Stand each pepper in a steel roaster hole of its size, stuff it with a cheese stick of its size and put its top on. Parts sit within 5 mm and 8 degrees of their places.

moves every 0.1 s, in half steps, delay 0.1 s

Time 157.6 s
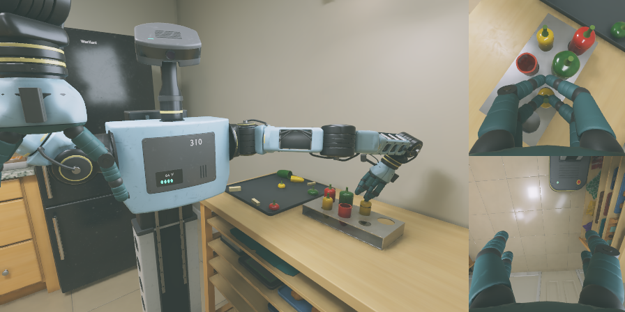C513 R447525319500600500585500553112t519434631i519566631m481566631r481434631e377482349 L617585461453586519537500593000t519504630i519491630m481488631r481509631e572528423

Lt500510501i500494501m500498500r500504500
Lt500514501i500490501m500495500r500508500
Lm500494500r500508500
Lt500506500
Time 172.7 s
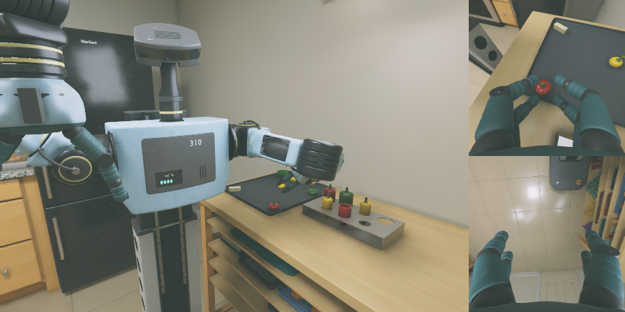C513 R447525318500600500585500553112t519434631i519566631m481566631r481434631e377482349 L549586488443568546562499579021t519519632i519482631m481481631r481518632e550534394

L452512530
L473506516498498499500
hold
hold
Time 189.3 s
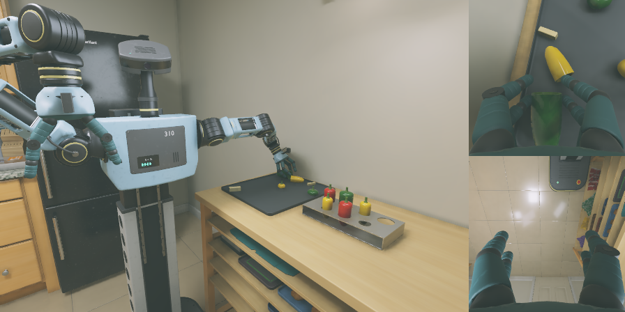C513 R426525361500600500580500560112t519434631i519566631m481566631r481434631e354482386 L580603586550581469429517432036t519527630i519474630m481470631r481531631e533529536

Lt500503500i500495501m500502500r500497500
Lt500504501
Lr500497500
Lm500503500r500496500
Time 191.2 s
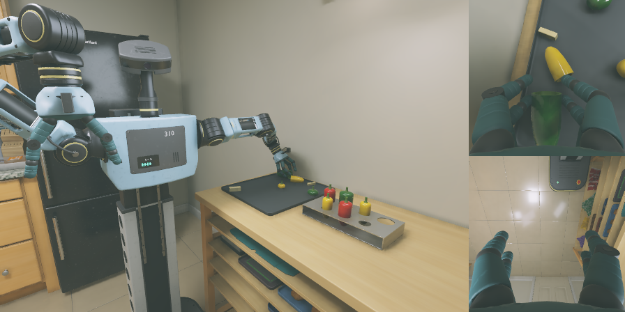C513 R426525361500600500580500560112t519434631i519566631m481566631r481434631e354482386 L580602586550581469429517432041t519529631i519471631m481470631r481531631e533529535

L499416496
L502394488498502499500m500510498
L510384472r500490498
L517386451496502499500
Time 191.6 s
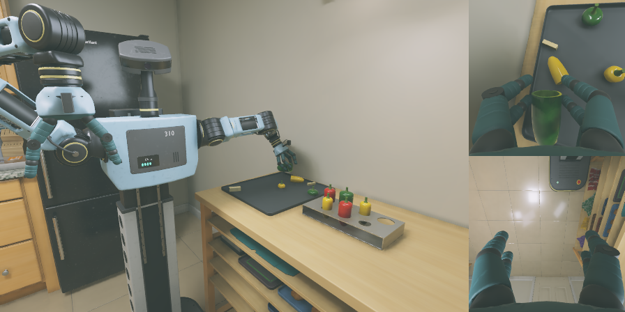C513 R426525361500600500580500560112t519434631i519566631m481566631r481434631e354482386 L580589586550581469429517432041t519529631i519471631m481470631r481530631e536525531

L527406427492502497500
L535428404491504497500
L544452386489504496500m500511498r500489498
L547472377487504495500
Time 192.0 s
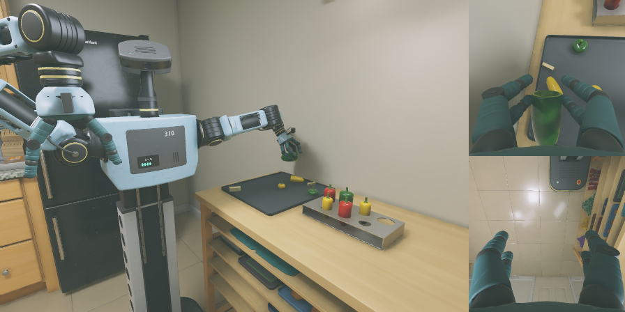C513 R426525361500600500580500560112t519434631i519566631m481566631r481434631e354482386 L584573575550579466429516432041t519529631i519471631m481470631r481530631e540517520

L549486371487504495500e512468411
L547492370487504495500e509476414
L547494370487506495500m500512498r500488498
L547494370487506495500
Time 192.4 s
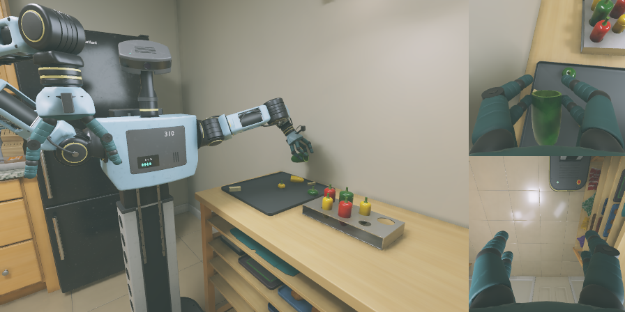C513 R426525361500600500580500560112t519434631i519566631m481566631r481434631e354482386 L593569553552575460428513432041t519529631i519471631m481470631r481530631e542511505

L548494373487506495500
L548494373487504495500r500488498
L546494372487504495500m500513498
L546494372489504496500r500487498
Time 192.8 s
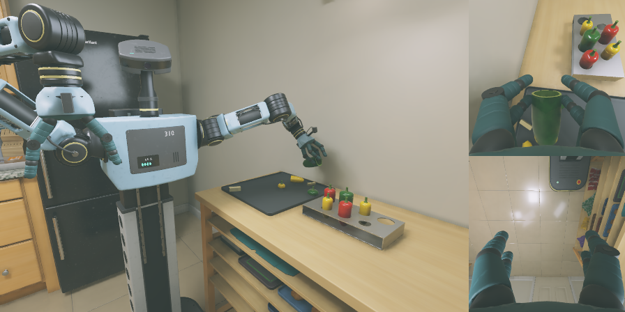C513 R426525361500600500580500560112t519434631i519566631m481566631r481434631e354482386 L602568531553570452426510433041t519529631i519471631m481470631r481530631e541507492

L546492372489504496500e486492438
L548492373487504495500m500513498e486498442
L546494372487504495500
L548494373487504495500m500514497
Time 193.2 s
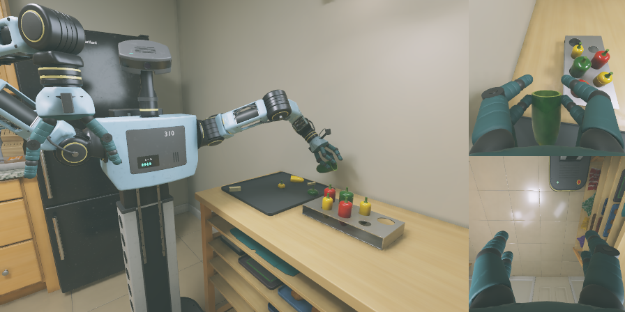C513 R426525361500600500580500560112t519434631i519566631m481566631r481434631e354482386 L611567509553566447425508434041t519529631i519471631m481470632r481530631e539505481

L548494373487504495500
L548492373487504495500r500487497
L548492373487504494500r500486497
L548494373487504494500m500514497
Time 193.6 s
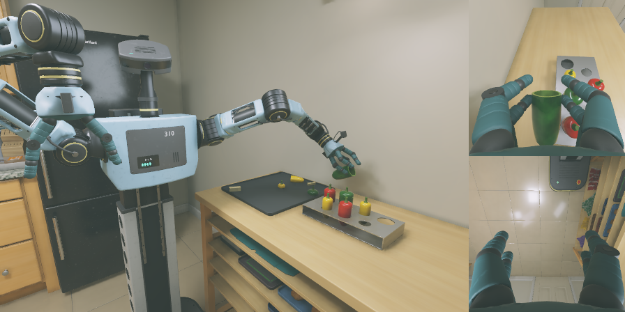C513 R426525361500600500580500560112t519434631i519566631m481566631r481434631e354482386 L620567486553560440424504436041t519529631i519471631m481470632r481530631e536505473

L548494373487504494500m500515497
L548494373487502494500m500515496
L548494373489502494500e500532475
L548496373489502494500e503540478
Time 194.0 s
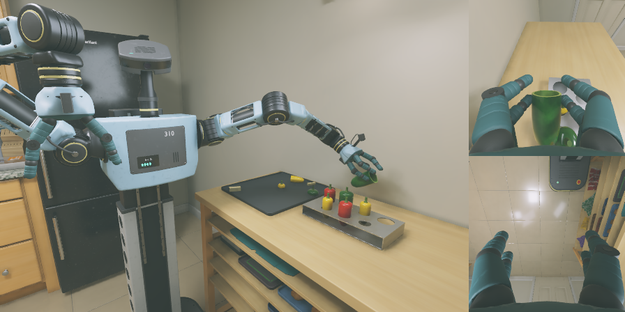C513 R426525361500600500580500560112t519434631i519566631m481566631r481434631e354482386 L629566464554554435422502437041t519529631i519471631m481470632r481530631e535507469

L547502377491502495500e508550484
L545512382491502495500m500515496r500485496
L539530399
L528546425
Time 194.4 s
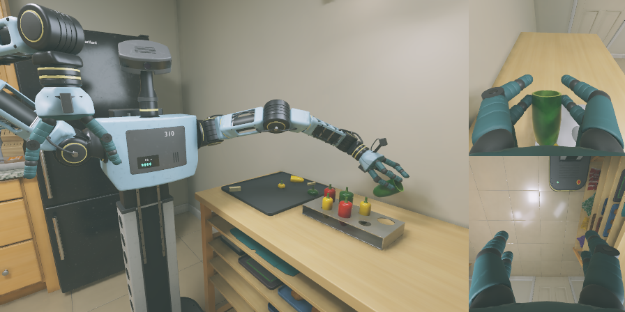C513 R426525361500600500580500560112t519434631i519566631m481566631r481434631e354482386 L637567442554549432421501438041t519529631i519471631m481471631r481530631e536515466

L518552455e518552517
L507546481499500497500
L501532496m500516496r500485496
hold
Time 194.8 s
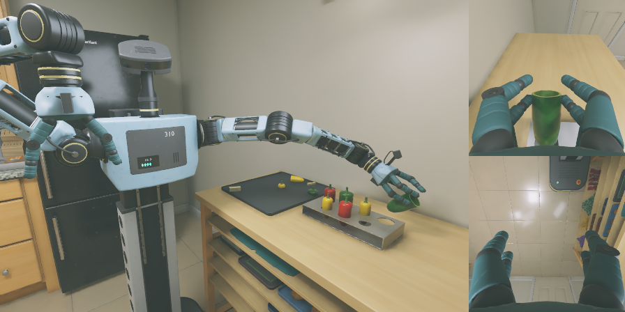C513 R426525361500600500580500560112t519434631i519566631m481566631r481434631e354482386 L641575431554548431421500439041t519529631i519471631m481470631r481529631e539524467

hold
Lr500484496
hold
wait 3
L497498503m500517495
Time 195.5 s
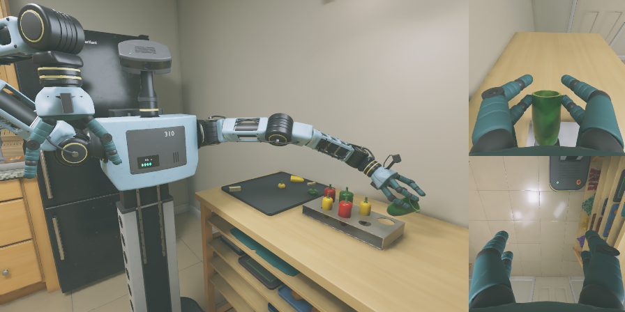C513 R426525361500600500580500560112t519434631i519566631m481566631r481434631e354482386 L641577431554547430421501439041t519529631i519471631m481471631r481529631e539525468

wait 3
L497502508496496499500r500483496
L496506511495494496500m500517496
L494510517492488493500
L493512519489482488500
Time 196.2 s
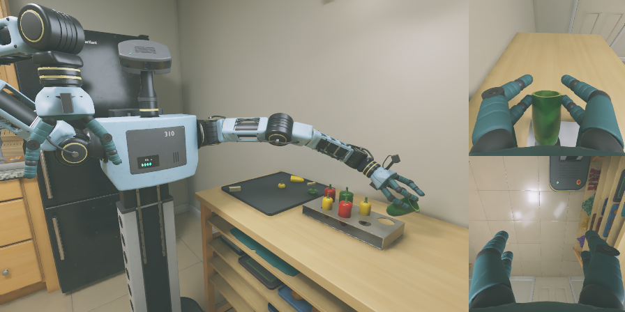C513 R426525361500600500580500560112t519434631i519566631m481566631r481434631e354482386 L641578432556546431422500437041t519529631i519471631m481471631r481529631e539525468

L492514518488480487500
L491514514488480487500
L487516512487482489500
L487516514487484489500m500518496
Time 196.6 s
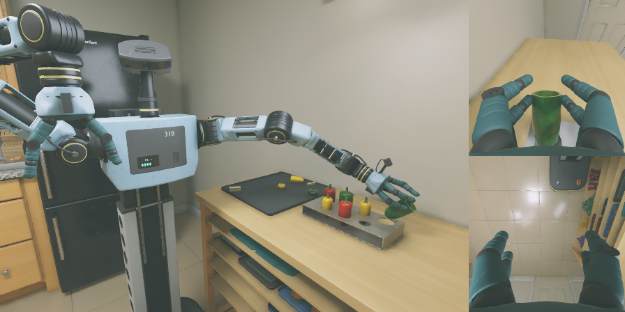C513 R426525361500600500580500560112t519434631i519566631m481566631r481434631e354482386 L641580435566537434429501430041t519529631i519471631m481471631r481529631e538523465

L483518513491488490500r500482496
L482520515494494494500
L480518516
L478516520
